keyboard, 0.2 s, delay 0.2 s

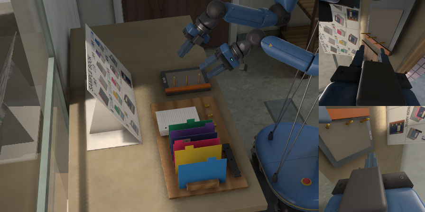R 40 1001 1519, -63 77 -15, -76 -64 -12, 0. L 134 1024 1425, -83 54 -11, 54 84 7, 44. Base. Camera 1109, -3 64 77, 100 5 0

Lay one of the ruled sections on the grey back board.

R> a4 f1 s36 L> a16 r1 s43 i1 l9 z17
